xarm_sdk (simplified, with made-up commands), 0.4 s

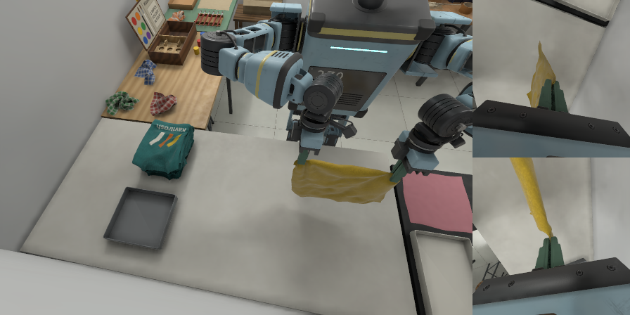R 477 -138 1173, 23 -1 -97, 97 -1 23, 2. L 475 123 1148, 22 -1 -97, 97 0 22, 3. Base. Camera 837 -239 1741, -50 -13 -86, -19 98 -3
right.set_servo_cartesian([476.7, -137.8, 1172.9, 166.7, 0.3, 89.1])
right.set_gripper_position(18)
left.set_servo_cartesian([475.1, 123.2, 1147.9, 167.0, 0.5, 90.1])
left.set_gripper_position(23)
base.move(0.0, 0.0, 0.0)

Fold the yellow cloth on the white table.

right.set_servo_cartesian([511.1, -135.7, 1152.5, 165.3, 0.1, 89.1])
right.set_gripper_position(22)
left.set_servo_cartesian([508.7, 123.8, 1103.3, 165.4, 0.6, 90.1])
left.set_gripper_position(37)
base.move(-0.2, 0.1, 0.0)
